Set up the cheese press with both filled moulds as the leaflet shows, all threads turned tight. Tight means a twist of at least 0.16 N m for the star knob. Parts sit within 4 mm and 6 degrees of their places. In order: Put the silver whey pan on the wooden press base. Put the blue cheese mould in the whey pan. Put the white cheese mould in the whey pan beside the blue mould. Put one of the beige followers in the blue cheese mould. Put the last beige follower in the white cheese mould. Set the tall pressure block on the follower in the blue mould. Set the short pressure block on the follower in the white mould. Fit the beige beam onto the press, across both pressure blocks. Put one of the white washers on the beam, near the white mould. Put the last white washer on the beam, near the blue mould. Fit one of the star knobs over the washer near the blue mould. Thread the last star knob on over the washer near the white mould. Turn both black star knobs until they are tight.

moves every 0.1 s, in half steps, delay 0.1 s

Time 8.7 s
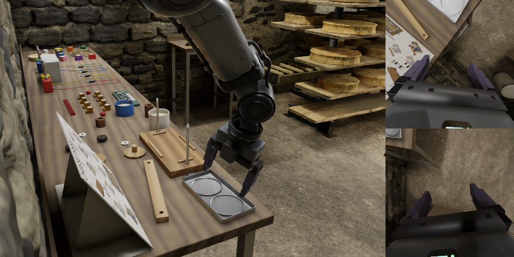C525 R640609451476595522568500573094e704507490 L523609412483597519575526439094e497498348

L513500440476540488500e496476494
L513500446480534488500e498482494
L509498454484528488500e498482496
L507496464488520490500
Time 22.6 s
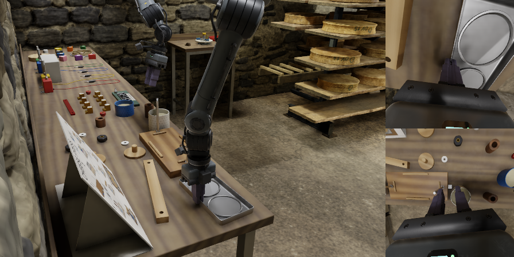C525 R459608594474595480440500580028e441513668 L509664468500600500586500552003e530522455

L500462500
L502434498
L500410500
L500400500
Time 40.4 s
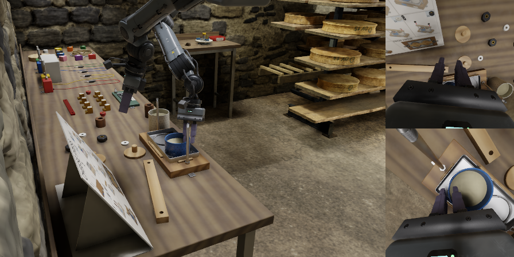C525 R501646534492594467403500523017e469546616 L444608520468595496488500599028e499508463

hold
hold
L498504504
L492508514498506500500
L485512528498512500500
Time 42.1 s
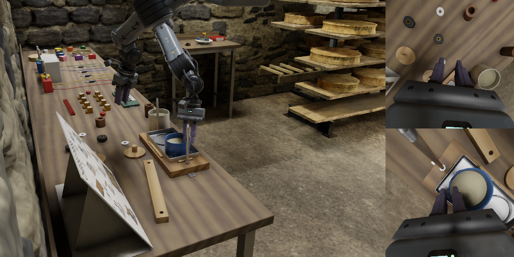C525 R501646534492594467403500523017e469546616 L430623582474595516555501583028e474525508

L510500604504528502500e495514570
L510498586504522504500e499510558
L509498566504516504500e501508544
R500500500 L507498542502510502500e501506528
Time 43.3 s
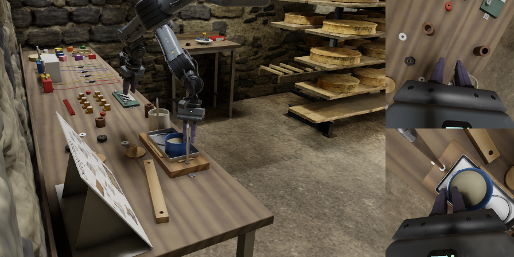C525 R501646535492594467403500523017e469546616 L433623611477594526574500567028e472529527

R500470502 L482488418500476500506
R496452512500502500500 L480486404498472498500
R488444526500508500503 L480484398498470498509
R475464554500516500500 L480484398500470500500
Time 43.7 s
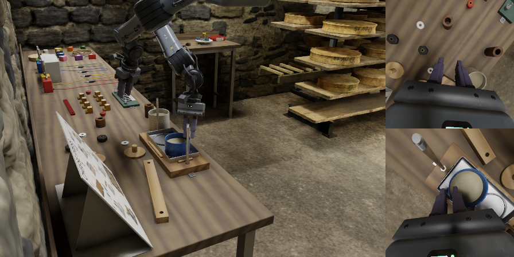C525 R500638536492594467403500524017e464544620 L429620591472594520559500581037e475527509

R467486579500520500500 L482486396500470500500
R464498593502524500500 L480486398500470498500
R462500593502524500500 L480484398500470498505
R462500591500524500500 L480484396500470500500
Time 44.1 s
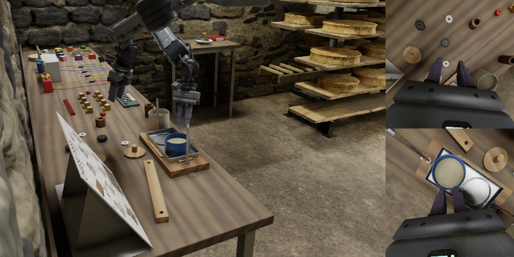C525 R493634554487594470408500540020e457543637 L424616567469594514539500592042e480524494

R462500591500524500504 L480486396498470500500
R462498591500524500500 L482486398498470498500
R462498591500524500500 L482484398500470498505
R462500591502524500500 L482484396500470500500
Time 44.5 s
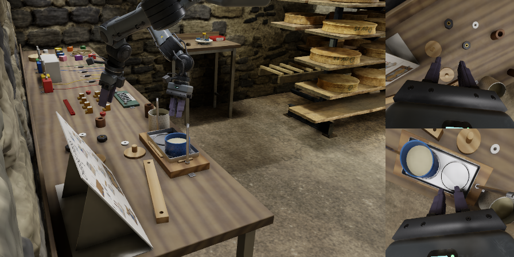C525 R484634574481594472417500556024e453540657 L420613544467594505516500599047e486521482

R464500591502522500503 L482486396500470500500
R466498587500522500500 L482486402500472498500
R467498577500520500500 L484486410500474498503
R475500556500516500500 L489490432500480500500
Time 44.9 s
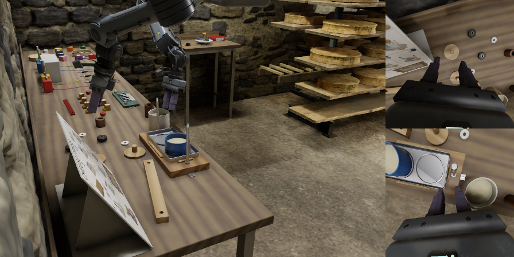C525 R476633594477594476428500570027e452533674 L416609522468595498494500600050e491518474

R487500536500510500500 L493494454498486500500
R492500518 L496498478
R498500506
hold
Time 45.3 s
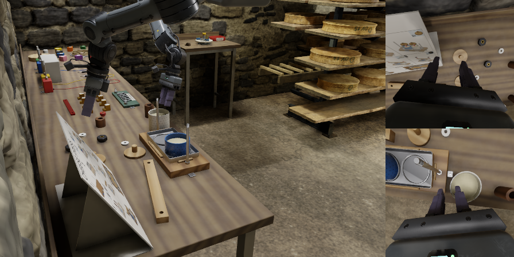C525 R473633601475594478433500574027e452531678 L415608513468595495485500599050e492517473

hold
hold
hold
hold
R500516500
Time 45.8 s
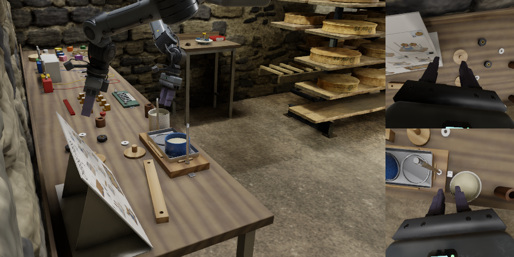C525 R473633601475594478433500574027e452531678 L415608513468595495485500599050e492517473

R500534500
R500550500
R500556498500500498500
R500548498
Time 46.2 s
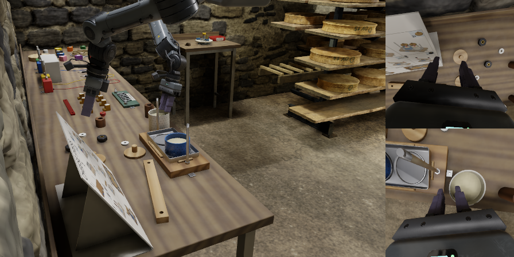C525 R473642601476594478433500574027e453534676 L415608514468595495485500599050e492517473

R500536500500500500500e512518492
R500520502e510512500
L500500500
hold
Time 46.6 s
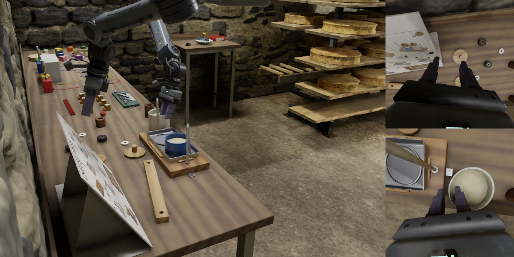C525 R473648600476595478433500574027e455538673 L415608513468595495485500599050e492517473

R498498500500500500473
hold
hold
hold
hold
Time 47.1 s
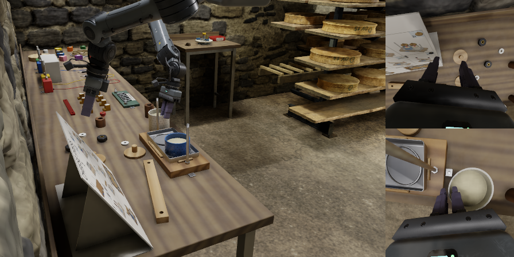C525 R473648600476595478433500574008e455538674 L415608513468595495485500599050e492517473

hold
hold
hold
R500486500
R502468500
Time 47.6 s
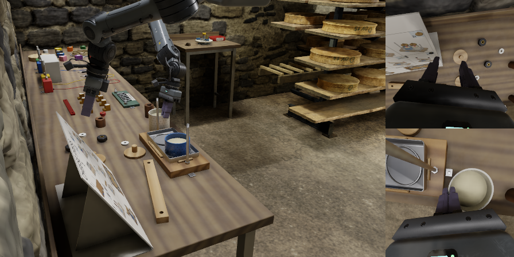C525 R473648601476595478433500574005e455538674 L415608513468595495485500599050e492517473

R506444496
R518426492500498502500
R542430481500496502500
R565448471500492500500
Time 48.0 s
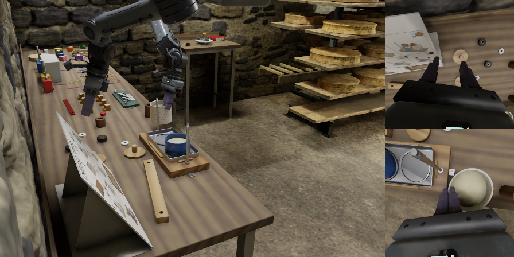C525 R478634599476595478432500573005e454535677 L415608514468595495485500599050e492517473

R581470461500490500500
R583484456500490502500
R575492445500488500500
R559492431502486500500
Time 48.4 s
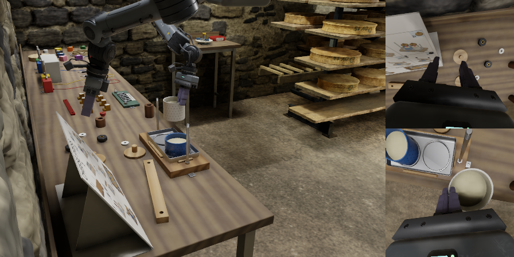C525 R494629591478594476427500568005e457542671 L415608513468595495485500599050e492517473

R522492418502486502500
R488492412500488502500
R460492415500490500500
R451494421500490500500
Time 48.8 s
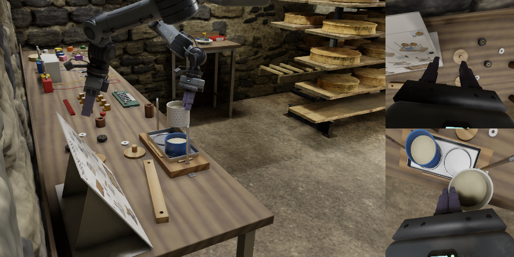C525 R495628570481595474420501560005e466553656 L415608513468595495485500599050e492517473

R451502429500490502500
R457512441500492502500
R475522466
R492526490
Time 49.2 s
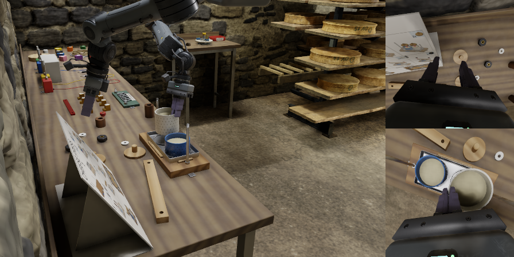C525 R487630557483595473417501555005e464551647 L415608513468595495485500599050e492517473

R498516500
hold
R500498502
R502498502502500502500
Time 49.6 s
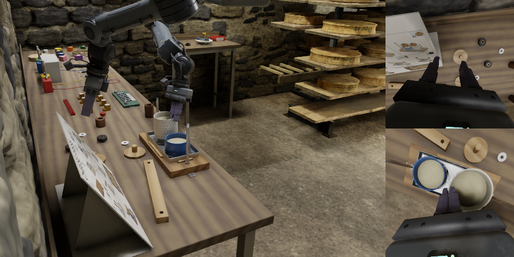C525 R486633557483595472417501556005e464551645 L415608513468595495485500599050e492517473

R500498502
hold
R498498500500500502500
hold
hold
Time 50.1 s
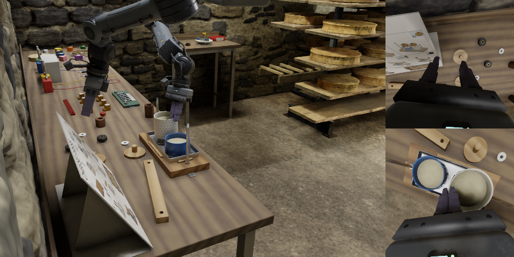C525 R486634557482595473417500555005e464551645 L415608513468595495485500599050e492517473

R500510500
R500522500
R500524502
R498522502502500502500
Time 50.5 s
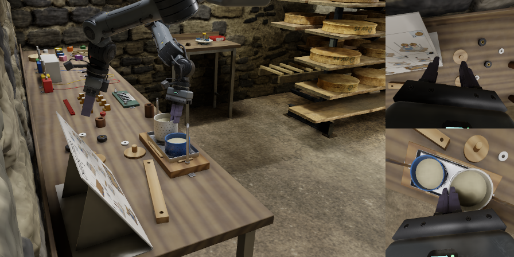C525 R486636557482595473417500555005e464551645 L415608513468595495485500599050e492517473

R500512500
hold
R500498500
hold
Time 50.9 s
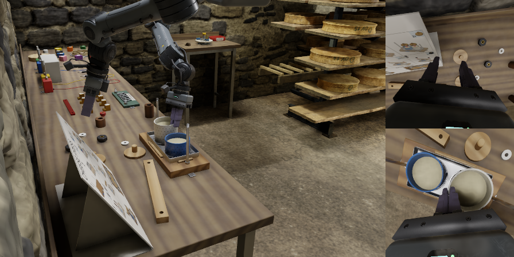C525 R486640557482595473417500555005e464551643 L415608513468595495485500599050e492517473

R498500500500500500512
R500500500
hold
hold
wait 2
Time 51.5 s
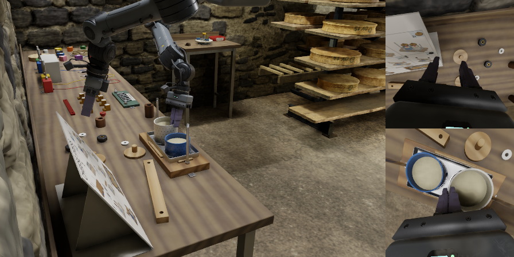C525 R486640557482595473417500555012e464551643 L415608513468595495485500599050e492517473

hold
hold
R500484500
R496466500500500500504
R482450496500494500500
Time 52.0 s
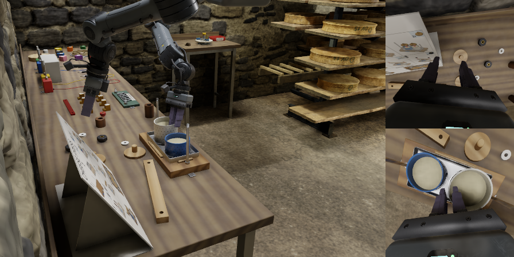C525 R486638557482595473417500555017e464551644 L415608513468595495485500599050e492517473

R464440491500486500512
R438452483498476500500
R418476480498468500511
R410500478498466502500
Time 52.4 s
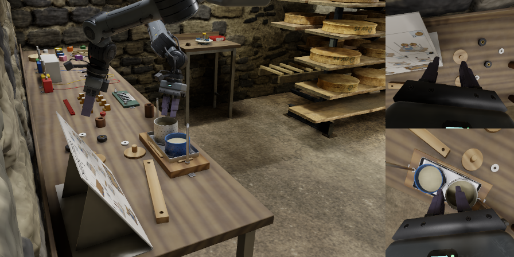C525 R478627555485594471411500546029e459546645 L415608513468595495485500599050e492517473

R414520478498466500507
R418538480498468500500
R422548479498470500505
R434558483498474500500
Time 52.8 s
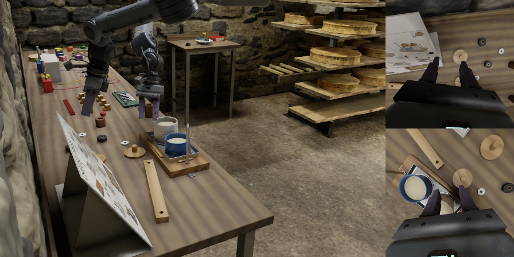C525 R457632549494594466402500519050e452538641 L415608513468595495485500599050e492517473

R446560485498478500500
R470552493
R490536498498496502500
R500522502
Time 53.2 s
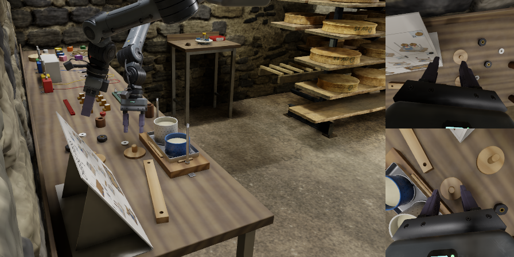C525 R447644546498594465400500506050e455539634 L415608513468595495485500599050e492517473

hold
hold
hold
hold
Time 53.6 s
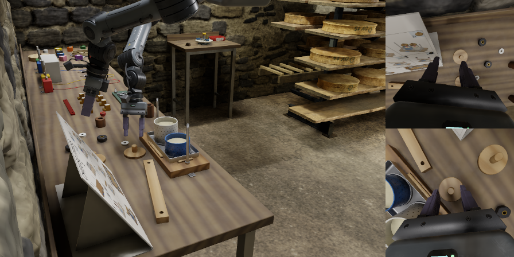C525 R447646547498593464400500505050e455540634 L415608513468595495485500599050e492517473

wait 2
R500516500
R500534500
R502548500
R500556502
